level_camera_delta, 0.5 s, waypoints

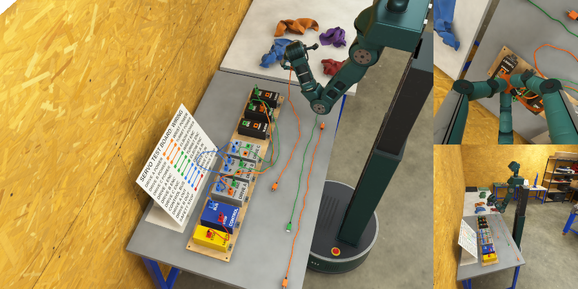R 285 1241 1430, 2 95 32, -28 31 -91, 9, tips 0 -7 147, 14 8 150, -14 8 150. Base. Camera 1556, -4 78 62, 100 5 0

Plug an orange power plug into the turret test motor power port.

R458582517447499529510t500502499i462486467m539486468 B500500500
